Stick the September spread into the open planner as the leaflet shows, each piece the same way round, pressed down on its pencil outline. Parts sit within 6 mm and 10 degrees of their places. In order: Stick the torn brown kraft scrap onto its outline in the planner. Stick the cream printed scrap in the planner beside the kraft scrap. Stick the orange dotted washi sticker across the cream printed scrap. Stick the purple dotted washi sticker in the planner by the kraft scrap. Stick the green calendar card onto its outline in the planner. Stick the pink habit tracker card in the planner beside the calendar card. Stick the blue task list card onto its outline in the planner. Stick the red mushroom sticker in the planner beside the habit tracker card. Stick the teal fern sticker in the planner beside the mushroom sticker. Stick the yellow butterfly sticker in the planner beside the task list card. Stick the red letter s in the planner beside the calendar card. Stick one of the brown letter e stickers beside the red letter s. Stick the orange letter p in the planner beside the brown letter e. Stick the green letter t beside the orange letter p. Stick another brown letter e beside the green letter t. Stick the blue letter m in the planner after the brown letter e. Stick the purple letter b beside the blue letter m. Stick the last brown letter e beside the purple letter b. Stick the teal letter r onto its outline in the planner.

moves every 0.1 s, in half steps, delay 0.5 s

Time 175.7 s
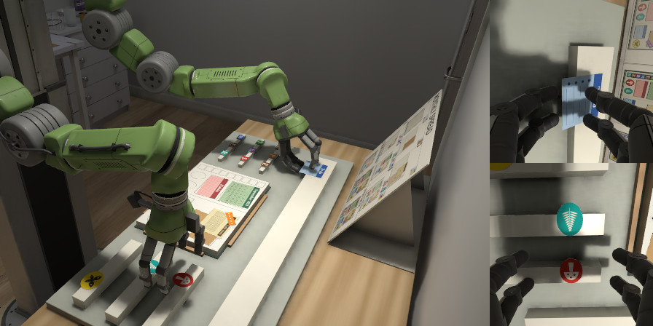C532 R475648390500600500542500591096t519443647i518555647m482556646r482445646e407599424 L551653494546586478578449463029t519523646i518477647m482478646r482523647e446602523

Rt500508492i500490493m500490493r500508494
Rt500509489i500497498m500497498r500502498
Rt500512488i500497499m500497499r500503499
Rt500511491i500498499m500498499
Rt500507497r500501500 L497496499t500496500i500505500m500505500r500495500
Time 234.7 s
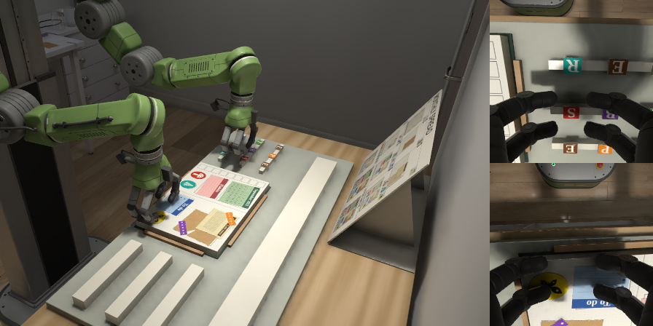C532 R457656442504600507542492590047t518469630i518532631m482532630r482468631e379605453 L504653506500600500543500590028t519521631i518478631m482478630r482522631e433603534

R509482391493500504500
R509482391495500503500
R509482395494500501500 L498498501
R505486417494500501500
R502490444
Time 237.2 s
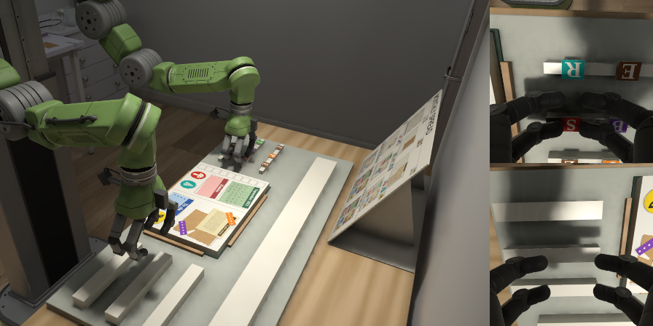C532 R461639395500600500542500591047t518469631i518532631m482532630r482469631e397592435 L504658506500600500542500591013t519516630i518487629m482484630r482516631e432605534

L525492420501502502500t500501502i500496503m500503500r500499500
L530498404r500498500
L530500401i500496502m500504499
R498498501 L526500410
L517506436m500504498r500497499
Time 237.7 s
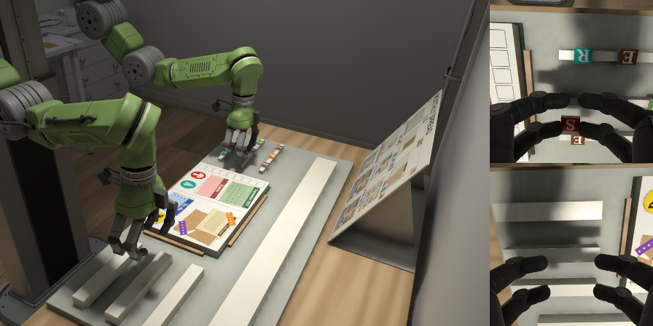C532 R461639395500600500542500591047t518469631i518532631m482532630r482469631e397592435 L505651502501600500542500591007t519513629i518490628m482483631r482515630e435602532

L509512463m500504498
L501510486r500496499
Lm500505497r500496498
L499500503497500499500r500495498
hold
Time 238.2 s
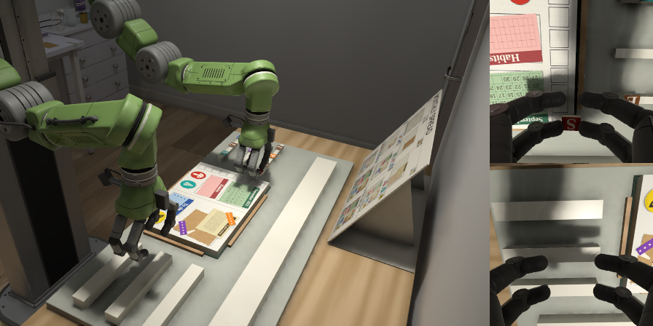C532 R462639395500600500542500591047t518469631i518532631m482532630r482469631e397592435 L514651477499600501543499590012t519515631i518486631m482484632r482516631e448594518

Lr500494497
Lm500506497
hold
L497498504r500493496
hold
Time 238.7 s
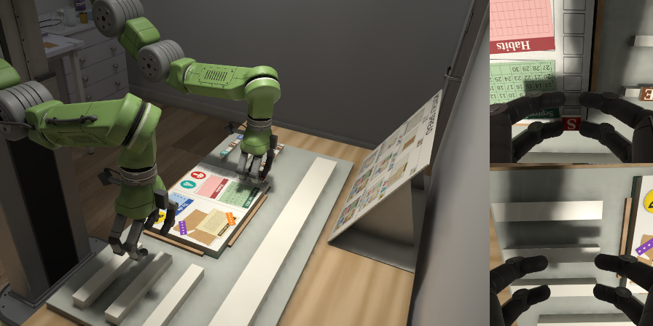C532 R461639395500600500542500591047t518469631i518532631m482532630r482469631e397592435 L515653473500600500543500590012t519515631i518486631m482484631r482516632e450592515

L497498504m500507497r500492496
hold
Lr500492495
Lm500508496r500491495
L498504501
L498514501r500491495
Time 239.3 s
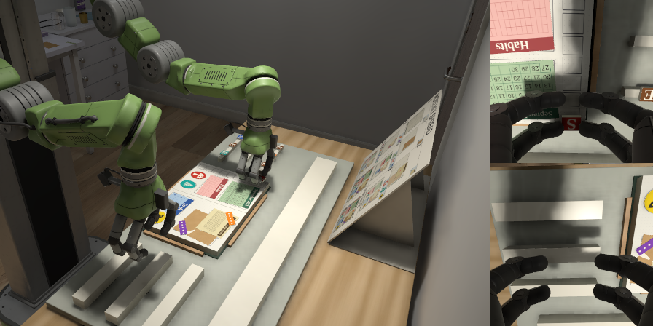C532 R461639395500600500542500591047t518469631i518532631m482532630r482469631e397592435 L515653473500600500543500590012t519515631i518486631m482484631r482516632e450592516

L498520501m500509495
L500522500r500490495
L500516500
L498506501m500510495
Lr500489495
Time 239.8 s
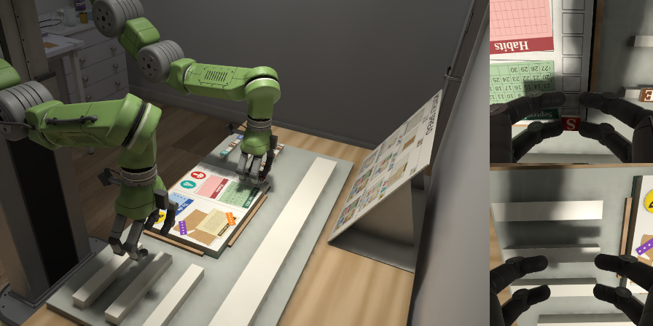C532 R461639395500600500542500591047t518469631i518532631m482532630r482469631e397592435 L515654474500600500543500590012t519515631i518486630m482484632r482516631e450592516

L498504501500500500500
Lm500511495
hold
L498504501t500506499i500494500m500505495r500495495
Lt500507500i500492500m500502496r500497496
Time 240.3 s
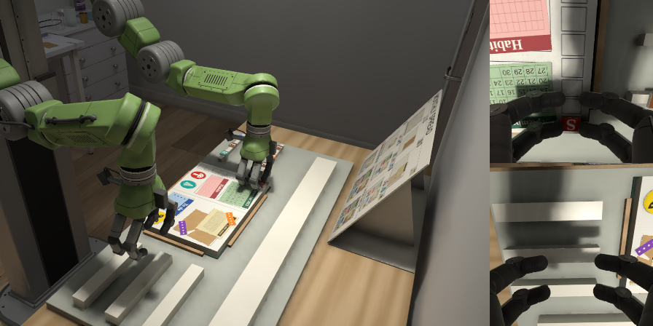C532 R461639395500600500542500591047t518469631i518532631m482532630r482469631e397592435 L515657473500600500543500590012t519515631i518486630m482484631r482516631e450593515

Lm500501496r500498496
Lt500503500m500500498r500499497
L498500501i500497501m500499499r500500498
Li500497501m500499500r500502500
Lt500502500m500498500r500503501
Li500497501m500497502r500504503
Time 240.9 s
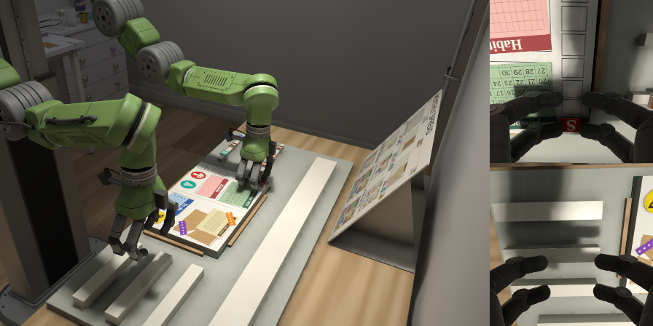C532 R461639395500600500542500591047t518469631i518532631m482532630r482469631e397592435 L515657473500600500543500590017t519517631i518484630m482484630r482516630e450593516

L498496501t500501501m500496503r500504503
L498492501i500497502
L498486501t500499500i500498501r500502501
L498484501i500501500
L501486511
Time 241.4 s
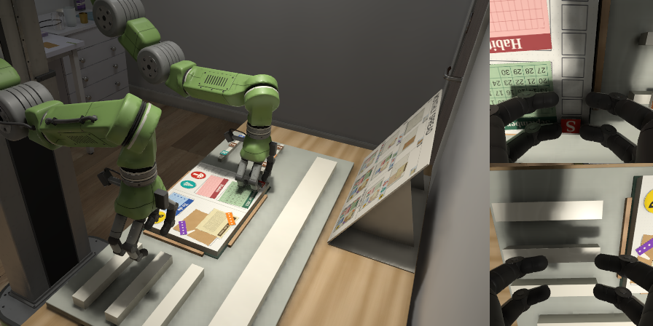C532 R461639395500600500542500591047t518469631i518532631m482532630r482469631e397592435 L515658473500600500543500590027t519522630i518479630m482482628r482517627e450593515

L507492526
L511500528
L504508516
L501510506
L498512501
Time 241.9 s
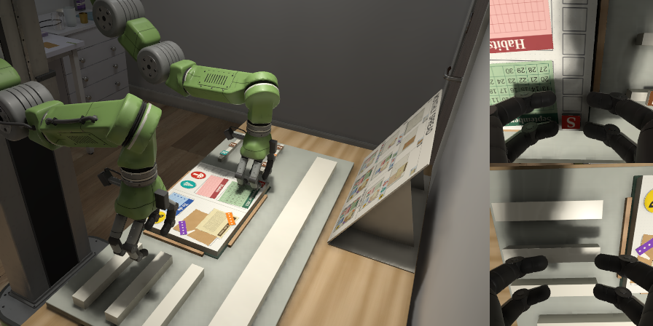C532 R462639395500600500542500591047t518469631i518532631m482532630r482469631e397592435 L515656473500600500543500590030t519522631i518476631m482479631r482521630e450593516

L498508501
hold
hold
Lm500498502
hold
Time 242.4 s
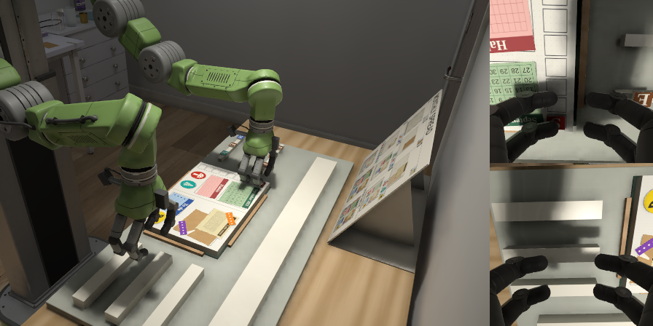C532 R462639395500600500542500591047t518469631i518532631m482532630r482469631e397592435 L517656477500600500543500590028t519522630i518478631m482479631r482522630e450593517

hold
L498486505m500498502
L500470513m500497502
L505464534m500499501
L510470556m500501500
L516486580m500501499
L521498598
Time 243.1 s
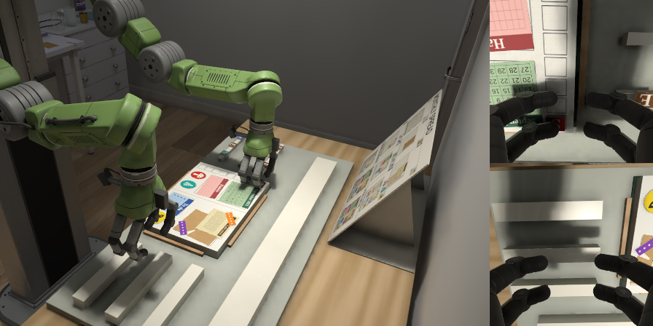C532 R461639395500600500542500591047t518469631i518532631m482532630r482469631e397592435 L517657477500600500543500590028t519522630i518478631m482479629r482522630e450593517

L523504604
L523504597
L517504577
L511502553
L504500528
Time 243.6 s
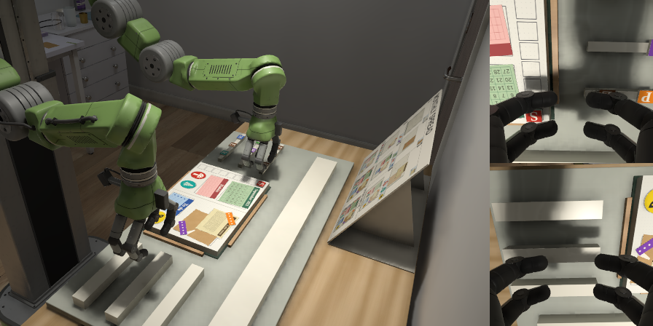C532 R461639395500600500542500591047t518469631i518532631m482532630r482469631e397592435 L519650488500600500543500590028t519522630i518478631m482478631r482522630e450594523

hold
hold
hold
hold
L494492494
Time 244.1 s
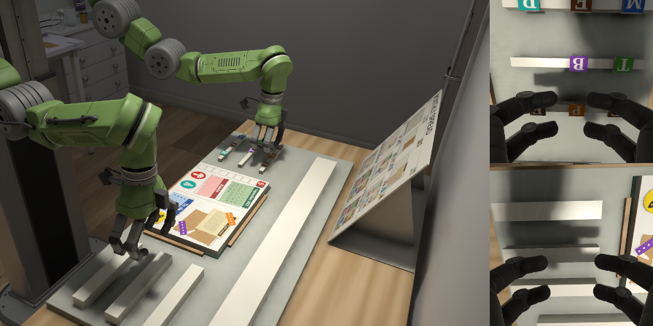C532 R462639395500600500542500591047t518469631i518532631m482532630r482469631e397592435 L524652510500600499543501590028t519522630i518478631m482478630r482522630e450596532

L489488483
L480494463
L473502446
L474506448
L479504461
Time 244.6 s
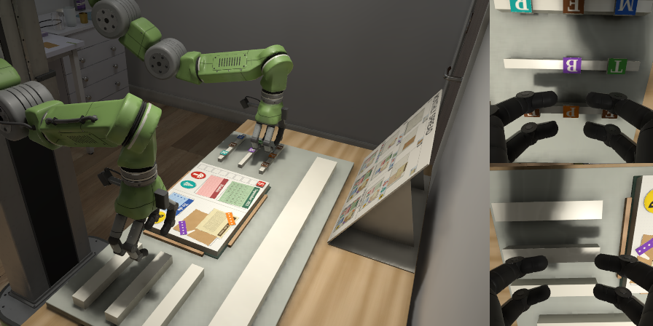C532 R462639395500600500542500591047t518469631i518532631m482532630r482469631e397592435 L525652512500600500543500590028t519522630i518478631m482478630r482522630e450596533

L488502482
L495500496
hold
hold
L498512501500498500500
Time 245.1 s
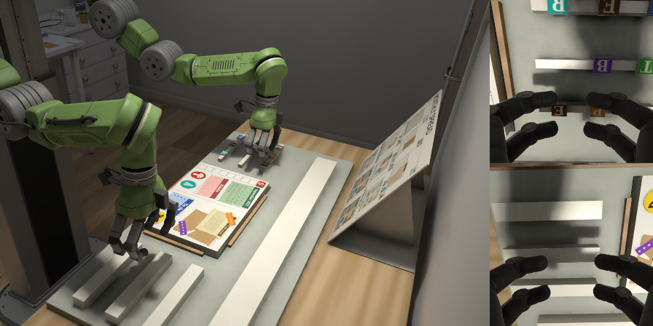C532 R461639395500600500542500591047t518469631i518532631m482532630r482469631e397592435 L520651502500600500543500590028t519522630i518478631m482478630r482522630e448597529

L498526501
L498532501500498500500
L498526501
L498514501
hold
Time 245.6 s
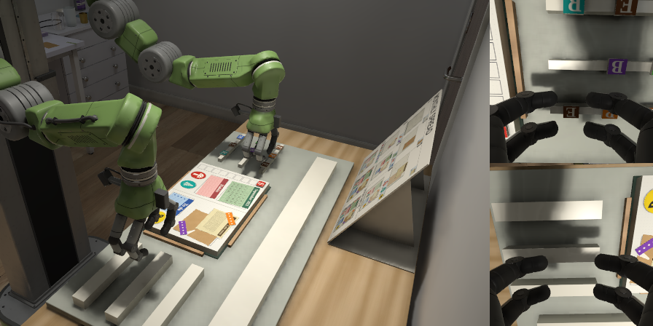C532 R462639395500600500542500591047t518469631i518532631m482532630r482469631e397592435 L519652499500600500543500590028t519522630i518478631m482478630r482522630e447597528

hold
hold
Lt500495500i500505500m500505500r500495500
hold
Li500505500
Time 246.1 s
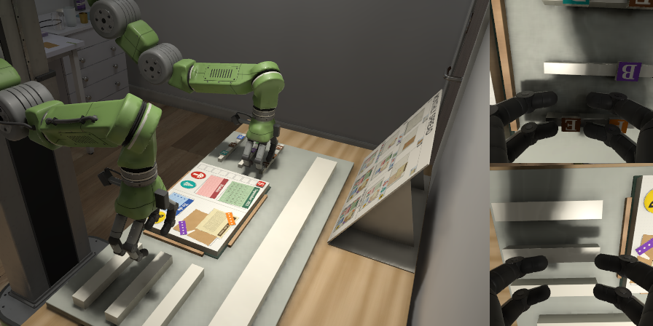C532 R462639395500600500542500591047t518469631i518532631m482532630r482469631e397592435 L519659499500600500541500591028t519522630i518478631m482478630r482522630e447598528

Lt500497500i500505500m500505500r500495500
hold
Lt500498500
Lt500501500i500502499m500502499r500498499
Lt500500498i500504497m500505497r500495497
L498492501
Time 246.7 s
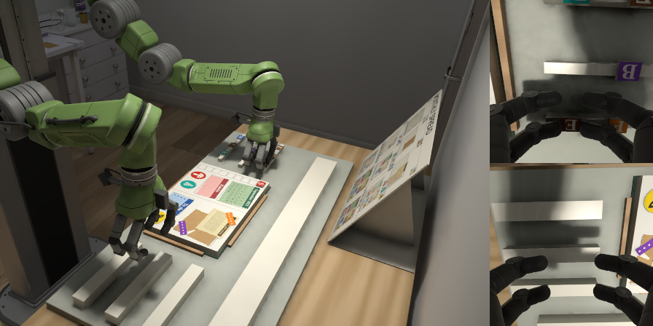C532 R462639395500600500542500591047t518469631i518532631m482532630r482469631e397592435 L519659499500600500541500591018t519517630i518483631m482483630r482517630e447598528

L498480501t500499499
L494464494
L489458483
L482466459
L474482435
L466494416500502500500
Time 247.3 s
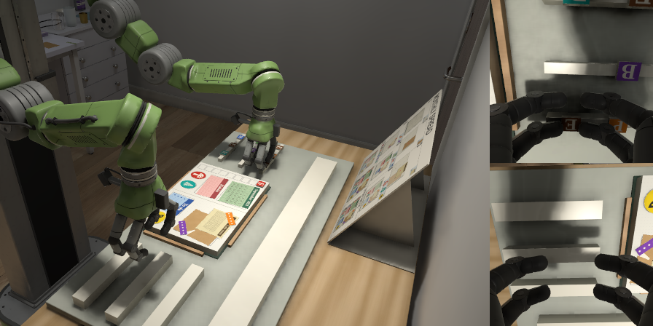C532 R462639395500600500542500591047t518469631i518532631m482532630r482469631e397592435 L519658499500600500541500591012t519516629i518487629m482484631r482516631e447598528

L464500413
L473508433
L481514460
L491510484
hold
